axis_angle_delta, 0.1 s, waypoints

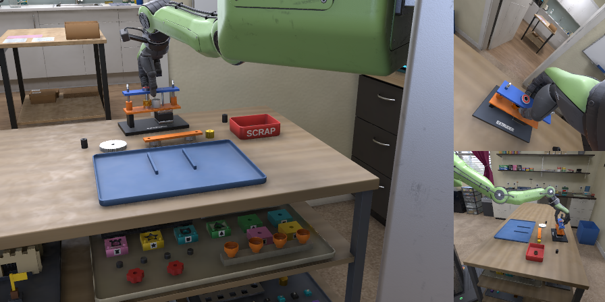R 682 -449 965, -2 -6 -100, 82 -57 2, 27, tips 15 24 124, 23 66 126, 7 67 125, -10 43 56. Base. Camera -135 445 1245, 51 -78 -36, -84 -54 -1

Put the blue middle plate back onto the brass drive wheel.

position: 0.0 0.0 -0.5; rotation: -0.17 0.98 0.01 0.8; gripper: 1.3; thumb: 0.1 1.3 -0.3; index: -0.1 -0.9 -0.2; middle: -0.1 -0.6 -0.2; ring: 0.0 -0.1 0.0
base: 0.0 0.0 0.0
